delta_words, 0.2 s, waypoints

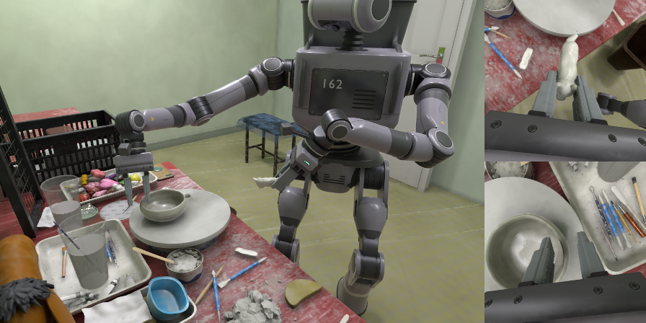R -275 459 780, 12 91 -41, -96 0 -28, 34. L 101 407 787, -58 80 14, 18 -5 98, 26. Camera 586, 0 41 91, 100 -1 0

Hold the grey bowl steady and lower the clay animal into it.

R down 20 tipaway 0 close 4 L left 1 down 1 away 1 tipaway 0 close 1
